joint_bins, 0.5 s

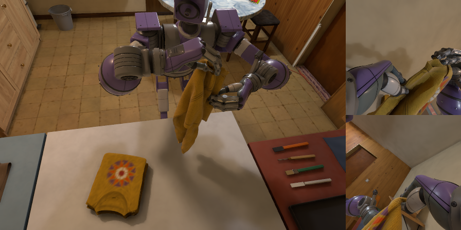R joints 116 31 -32 72 128 -69 -35, 540 -58 1351, 7 82 -56, 5 56 83, 0, tips 17 37 125, 23 52 126, 4 50 125, -12 47 122. L joints 100 40 -48 108 83 -38 85, 539 -33 1226, -14 -98 -14, -99 14 0, 0, tips 16 -40 125, 22 -52 126, 6 -48 126, -12 -47 122. Torso joints 391. Base. Camera 948 -264 1695, -60 16 -79, 18 98 5

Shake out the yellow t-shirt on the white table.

125 135 123 135 132 134 126 0 128 128 128 128 128 128 128 128 128 128 128 128 138 136 132 125 143 113 105 0 128 128 128 128 128 128 128 128 128 128 128 128 128 128 128 128
